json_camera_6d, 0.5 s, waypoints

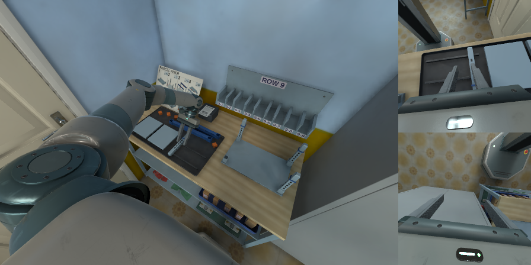R 582 431 333, 0 66 75, -82 -43 37, 128. L -107 54 911, -32 90 29, -83 -41 38, 40. Base. Head 34 49. Camera 1577, 0 -66 -75
{"right": {"position": [0.582, 0.431, 0.333], "rotation": [-0.566, 0.621, -0.543, -0.825, -0.425, 0.373], "gripper": 0.128}, "left": {"position": [-0.107, 0.054, 0.911], "rotation": [-0.460, 0.119, -0.880, -0.829, -0.414, 0.377], "gripper": 0.040}, "base": [0.000, 0.000, 0.000], "head": [0.600, 0.850]}

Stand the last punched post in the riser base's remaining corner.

{"right": {"position": [0.582, 0.431, 0.333], "rotation": [-0.566, 0.621, -0.543, -0.825, -0.426, 0.372], "gripper": 0.128}, "left": {"position": [-0.130, 0.044, 0.922], "rotation": [-0.438, 0.056, -0.897, -0.824, -0.423, 0.376], "gripper": 0.040}, "base": [0.000, 0.000, 0.000], "head": [0.598, 0.850]}
